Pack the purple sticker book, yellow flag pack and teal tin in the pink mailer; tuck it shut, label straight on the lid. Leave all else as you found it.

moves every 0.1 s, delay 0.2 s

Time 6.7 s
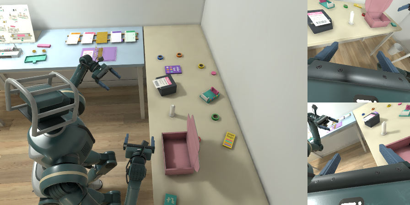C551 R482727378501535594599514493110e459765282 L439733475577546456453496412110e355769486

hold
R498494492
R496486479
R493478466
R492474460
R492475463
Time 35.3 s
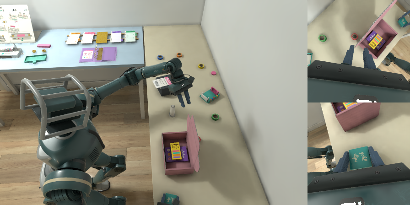C551 R518768320517561577598500478054e442763256 L540716418534583455417504444026e468715470

R503474547507492501500
R503480551506492501500
R504483551504492501500
R504486551502492501500
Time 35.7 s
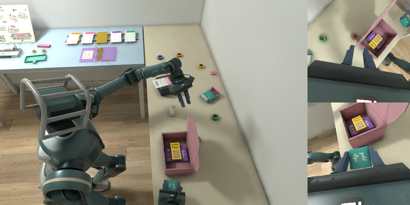C551 R519755335509555583599503488054e454762263 L540716418534583455417504444026e468715470

R504489550501493500500e528497537
R504493551499495499500e525496537
R505497551497496499500e524493537
R506501551495497498500
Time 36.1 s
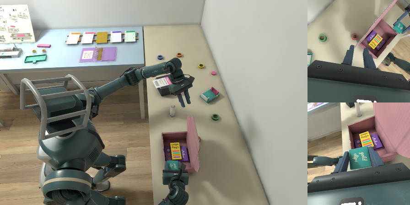C551 R521749356498552585600504499054e467761277 L540716418534583455417504444026e468715470

R506503549494498497500
R504504541494499497500
R503505530495500497500
R502503516
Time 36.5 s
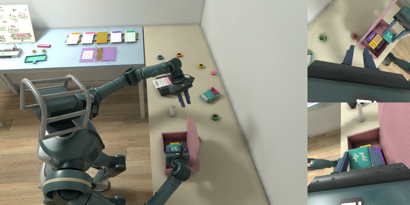C551 R524749377495558581600502504054e476757292 L540716418534583455417504444026e468715470

hold
hold
R500500499
R501502500
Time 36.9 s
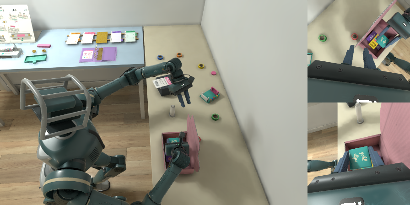C551 R525750386497562579600500504054e479755298 L540716418534583455417504444026e468715470

R507511502501500500500
R512521504502500500500
R510530503
R504533501501500500500
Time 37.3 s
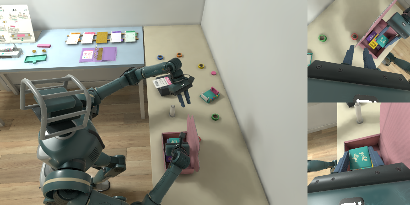C551 R526752386497561579600500504054e479755298 L540716418534583455417504444026e468715470

R500528500
R500520499500500500513
R500510500
hold
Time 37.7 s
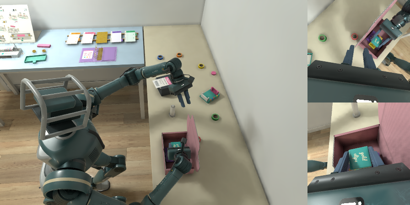C551 R528764387496560580600500505054e476760299 L540716418534583455417504444026e468715470

R500500500
hold
hold
R497483499 L502505498501505502500
R494467497499500500460 L503509496502511503500
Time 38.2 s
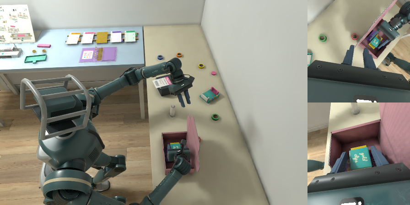C551 R528767386497560580600500505067e475761299 L540716418534583455417504444026e468715470

R494457487497500499460e508482494 L503510495503515504500
R496459475494501498463e508479489 L504508496503516505500
R499461464491501497500 L504507497502517505500
R501464458490501497500 L505507499502517503500
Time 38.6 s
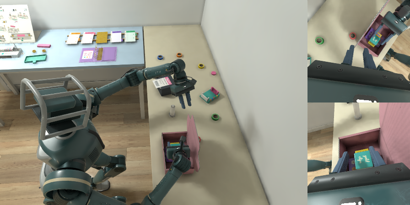C551 R527756384497561579600499504054e478757297 L541719417525585454410502456026e470714466

R504463457490500497500 L505510502501518501500
R506462458490500498500 L505515504500517500500
R510463460490500499500 L505520506499514499500
R513464460490500500500e504457488 L505521506499510498500
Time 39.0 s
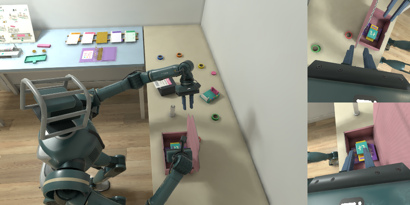C551 R526739368501571570600496503026e480745289 L543722417509587452402498479026e474711457

R519469459490500500500e503450488 L503514504499506498500
R526477459490500501500e500450492 L501506501e501503501
R535495465492500502500e501463503
R541512474493500502500e505476517 L500500500
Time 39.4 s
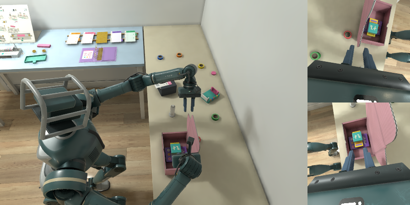C551 R531725351501580559600496504026e482727285 L545730419502587450400500495026e475712455

R535523484495500502500e507489521
R525522492496500502500e505493519
R514515497
hold
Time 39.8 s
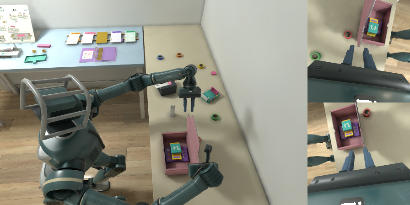C551 R546726339498586552600499504026e484716289 L545730419503586450400500495026e475713455

hold
hold
R499504501500500498500 L500503498500498499500
R497508504 L499507496500496498500
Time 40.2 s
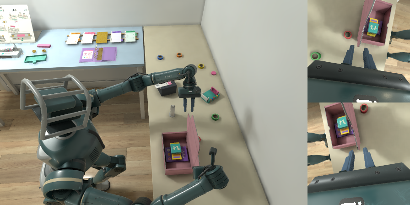C551 R549730338497587550600500505026e485715292 L545730419503586450400500495026e475713455

R497515509500500498500 L499515492
R498520513 L501521489
R499522512 L502523487
R499519510500500500474 L502518489500499500474
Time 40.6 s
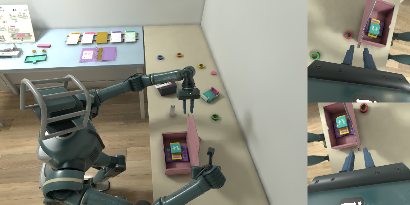C551 R548732339499587550600498504026e484718290 L545732417506586450400502492026e474717458

R499511507500501500500 L500511493500497500500
R498505504501504500500 L498505497500495500500
R496502501501510500500 L497502499500490500500
R494501500500516500500 L495500499500485500500
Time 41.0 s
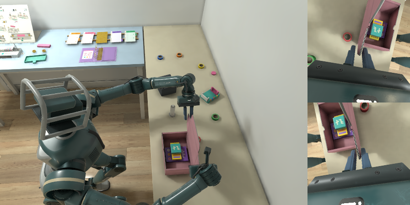C551 R548741344500587550600498504011e484723290 L545740413507586450401502490016e475721458

R493501500500519500500 L494500498500482500500
R493501501501519500500 L493500498500482500500
R493501502501519500500 L494500497500482501500
R494501502500519500500 L494500497499481501500
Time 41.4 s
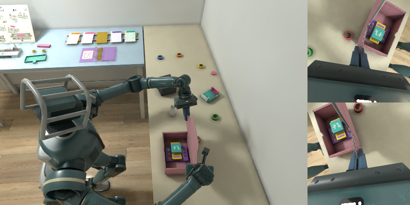C551 R546741344510586549599498484002e482726283 L543741412517586452404503471002e471725465

R494501503500518500500 L495500497499481501500
R494501503500518500500 L495500497500481501500
R494501504500519500500 L495500496500481501500
R494501504500519500500 L495500495500482501500
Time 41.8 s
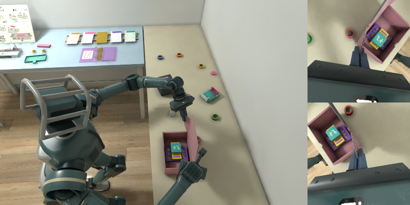C551 R544741345521586546592498461002e479728278 L541741411528586456413503450002e468727470

R494501505500519500500 L495500495500482501500
R495501505500518500500 L496500495500482501500
R496501505500518500500 L496500495500482501500
R496501506500518500500 L496500494500482501500
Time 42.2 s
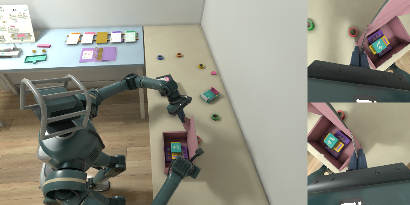C551 R541741346535586538576498435002e478729275 L539741409540585466432502427002e466727472

R496501506500518500500 L497500494500481501500
R496501507500518500500 L497500494500482501500
R496501507500518500500 L498500493499482501500
R497501507500518500500 L498500493499482502500
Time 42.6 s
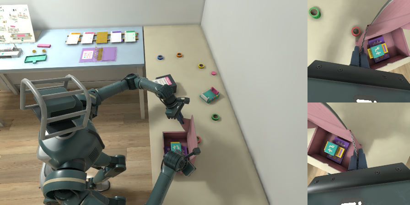C551 R539741348543586528556499417002e478728277 L537741407547585477454502411002e467726471

R497501508500518500500 L498499493500482502500
R498501508500518500500 L498500493500482501500
R498501508500518500500 L499500493500482501500
R499501508500518500500 L500499492500483501500
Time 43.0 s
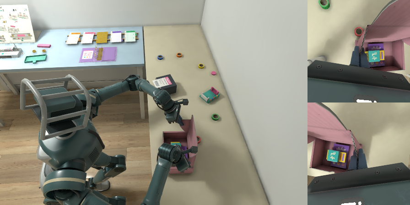C551 R538741351549586516532500405002e481727281 L537741405552585489479501402002e470725468

R499501508500518500500 L500499492500483501500
R499501508500516499500 L499500492499484500500
R495504506501509493500 L496503494500490494500
R491507503501503486500 L491505496501497487500
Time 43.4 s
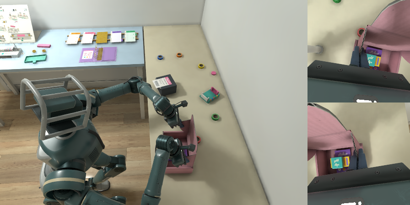C551 R538741353552586502504500400002e484725288 L536741402553585503505500400002e473723461

R488509501501500482500 L488508497501501483500
R489510501501499482500 L488509498502501483500
R490511501501499482500 L490510498502501483500
R490511501502499482500e493510486 L490511498502501483500
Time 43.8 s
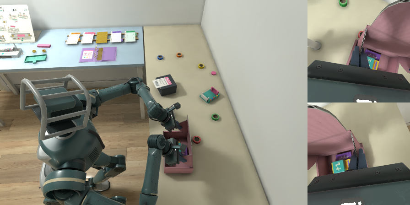C551 R535743354565576498495501400002e483728286 L533743401566575508515498401002e472726463

R490512502502499483500e495503489 L491512498502501483500
R491513502501498484500e496498491 L492513498503501484500
R492513502501498485500e497499493 L494513498503501485500
R493512503502498487500e500487497 L495511496503501487500e500484503
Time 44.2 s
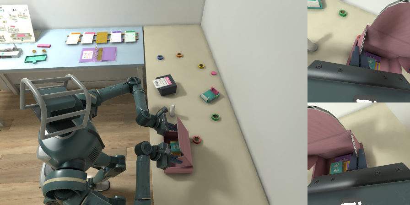C551 R531747354583555498495504400002e480731281 L529746401583555509514495401002e469731468

R495510502502498491500e502476500 L496510497502501491500e504460500
R497507502501498496500e502479500 L498507498502501496500e504467499
hold
hold
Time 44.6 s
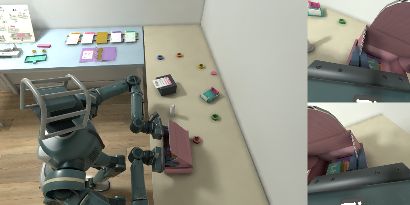C551 R529750354593537498496505400002e480726280 L527750401592537509513493401002e468727470

hold
L501502498502501502516
hold
hold
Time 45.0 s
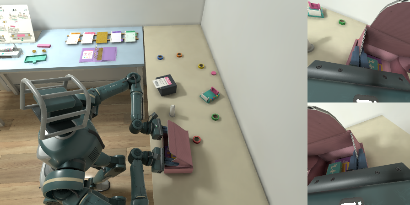C551 R528751354594534498496505400002e481724280 L526751401593534509513492401002e468724470

hold
R499503501 L497498500
L486494499
Re499502498 L474490497500500503500e501483498
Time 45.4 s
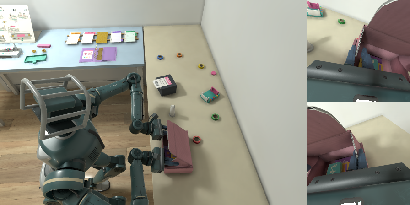C551 R528751354594534499497505400002e481724280 L526751400593536509512494401018e469724470

L465486496499500509500e501474497
L466482496499502512540e498476501
L477478498500508511540e490482510
L489474500502513508540e483482519
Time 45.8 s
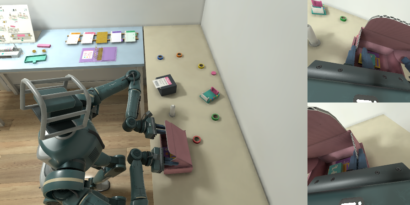C551 R528751354594534500498506400002e480724280 L515747399590543508512494401018e469718469

L494469500502516506536e478481524
L496467498502518506500
L498468496502519506500
L501470495502519506500
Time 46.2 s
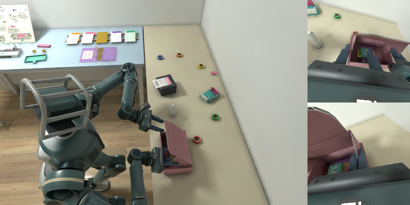C551 R528751354594534500498506400002e480724280 L510735399585552493494497400052e463711476

L503472493502519506500
L504474491502519506500
L506476490502519505500
L507479489502519505500
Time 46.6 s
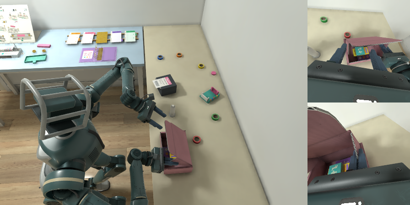C551 R528751354594534500498506400002e480724280 L510723396575560473467499406066e456706483

L509482488502519506500
L511484487502519506500
L512488486502519506500
L512490486502519506500
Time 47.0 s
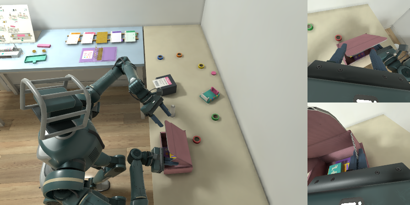C551 R528751354594534500498506400002e480724280 L513714392561566456443498418066e456704482

L513493485502519506500
L514495485502519505500
L515499484502519505500
L516502484502519505500
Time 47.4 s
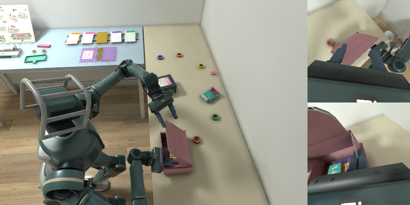C551 R528751354594534500498506400002e480724280 L518710386541572444424494436066e462704475

L516505484502519506500
L516508484502519506500
L516511484502519505500
L516514485502518505500
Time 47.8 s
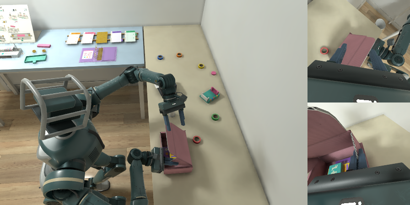C551 R528751354594534500498506400002e480724280 L525711379518577439410489459066e470705464

L516518485502518506500
L515520486502517505500
L512518489502514504500
L508513493501510502500
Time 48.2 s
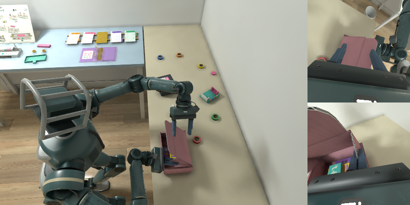C551 R528751354594534500498506400002e480724280 L531717372495579439403482483066e477706447

L504506497501505501500
hold
hold
hold
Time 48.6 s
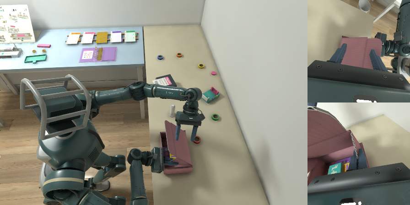C551 R528751354594534500498506400002e480724280 L533721370485580442402479496066e479705433

hold
L490504503500499500500
L480509505
L479512505
L483512501
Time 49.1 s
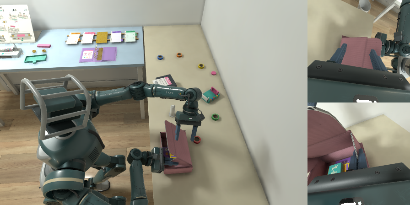C551 R528751354594534500498506400002e480724280 L532722370486580442402479495066e479706435

L488514499500500500500
L490516500500500499500
L493517500500500498500
L497519500501500497500
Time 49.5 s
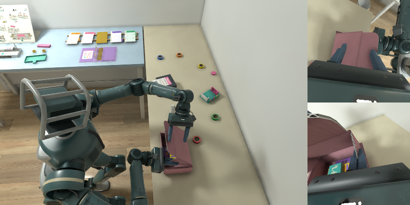C551 R528751354594534500498506400002e480724280 L525726371487580442402479494066e478712446

L500519500501500497500
L503519500501500497500
L506518501501500497500
L508517501501500497500
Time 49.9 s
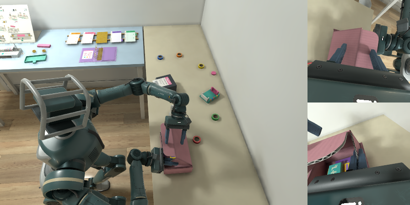C551 R528751354594534500498506400002e480724280 L522732371489580441402482494067e477716451

L508514501
L508514501
L506510501
L503506500
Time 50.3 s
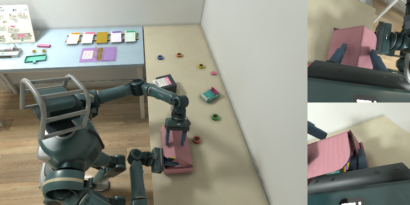C551 R528752354594534500498505400002e480724280 L523736371490580441401484495067e477718451

L501500500502499498500
L499496500501499499500
L499494499501500500500
L499495500
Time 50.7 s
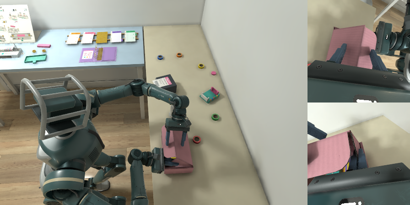C551 R528752354594534499498504400002e480724280 L523736371490580441402483495066e477718451

hold
hold
L501501500
L501501500500500500500
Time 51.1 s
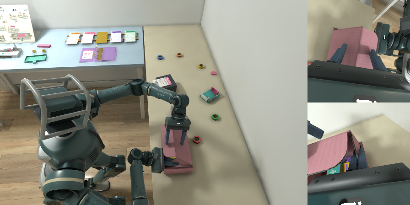C551 R528752354594535499497505400002e480724280 L522734371489581442402483495066e477716451

hold
hold
R500501500500500501516
hold
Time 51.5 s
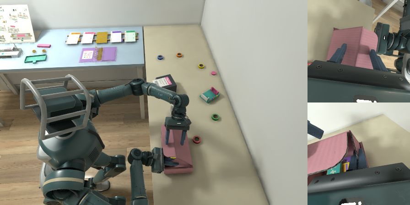C551 R528752354594535499497505400002e480724280 L522734371489580441402483494066e477716451

hold
hold
R498499500
R487495500e501488501 Le500499500
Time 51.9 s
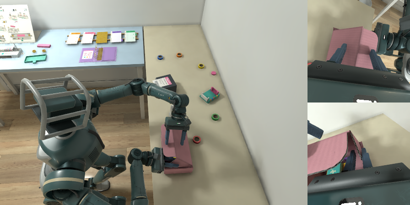C551 R528752354593536499497505400018e480724280 L522734371489580441402483495066e477716451

R476491500500499502500e501474504
R466486499500499507500e500469502
R465486495500499514496e496476496
R479491480499500518500e486484476
